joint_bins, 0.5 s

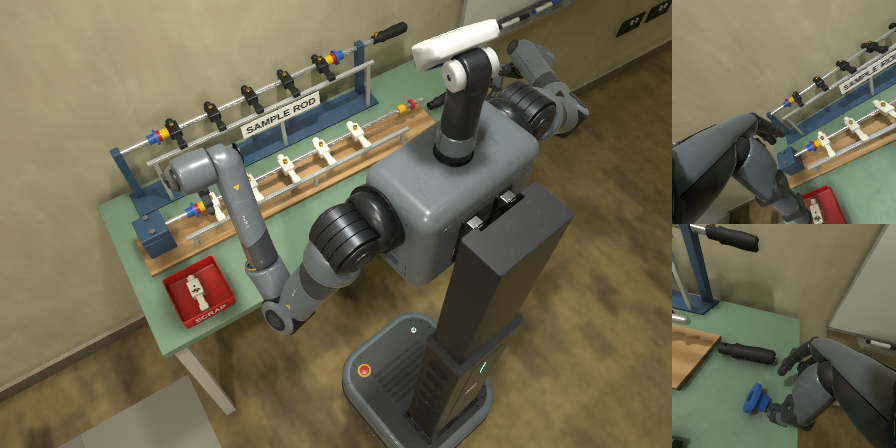R joints -2 50 11 59 83 -51 -18, 436 -629 68, 5 38 -92, 94 -33 -9, 26, tips 17 17 123, 26 75 125, 6 44 74, -13 40 67. L joints 8 20 13 137 24 -109 8, 468 336 372, 0 0 -100, -100 0 0, 96, tips 17 13 122, 29 -106 123, 6 -107 125, -18 -107 121. Torso joints 834. Base. Camera -323 515 1390, 44 -30 -85, -63 -78 -4

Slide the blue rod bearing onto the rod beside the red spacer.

121 113 122 135 113 153 146 67 128 128 128 128 128 128 128 128 128 128 128 128 128 128 128 128 128 128 128 255 128 128 128 128 128 128 128 128 128 128 128 128 128 128 128 128
